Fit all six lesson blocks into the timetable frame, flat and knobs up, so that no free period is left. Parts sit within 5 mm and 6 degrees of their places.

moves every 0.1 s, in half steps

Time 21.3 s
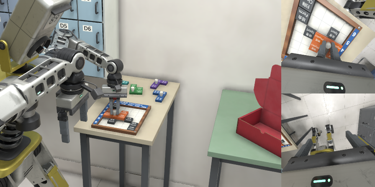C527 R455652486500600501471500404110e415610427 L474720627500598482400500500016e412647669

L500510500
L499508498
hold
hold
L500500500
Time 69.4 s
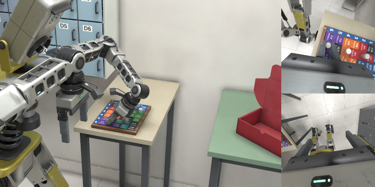C527 R455652486500600501471500404110e415610427 L467720611437577513521500598016e462650657

hold
L500500500500500500510
L500500500500500500507
hold
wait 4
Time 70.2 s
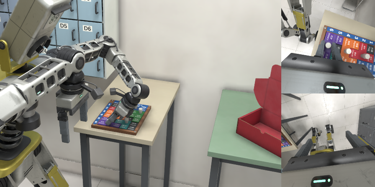C527 R455652486500600501471500404110e415610427 L467720611437577513521500598023e462650657

L500492500
L500480500
L500454500
L500430500
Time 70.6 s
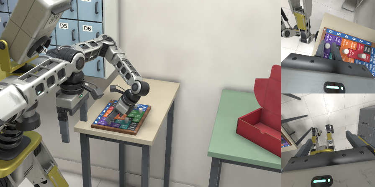C527 R455652486500600501471500404110e415610427 L467715611437577513521500598023e461649658

L500418500
L500420500500500500537
L500444500
L500472500
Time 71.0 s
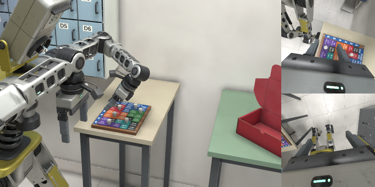C527 R455652486500600501471500404110e415610427 L468699611438577513521500598060e458646660

L500488500
hold
hold
hold
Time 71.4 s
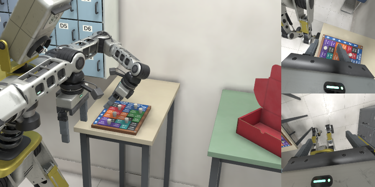C527 R455652486500600501471500404110e415610427 L468698611438577513521500598060e458646660

hold
hold
hold
hold
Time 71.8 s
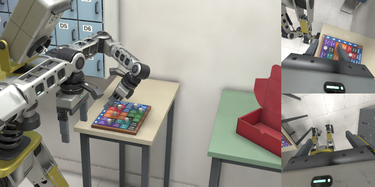C527 R455652486500600501471500404110e415610427 L468698611437577513521500598060e458646660

hold
hold
hold
hold
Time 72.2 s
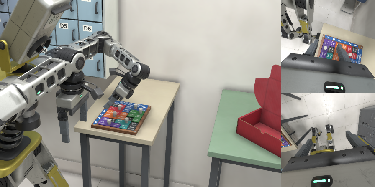C527 R455652486500600501471500404110e415610427 L468698611437577513521500598060e458646660

done
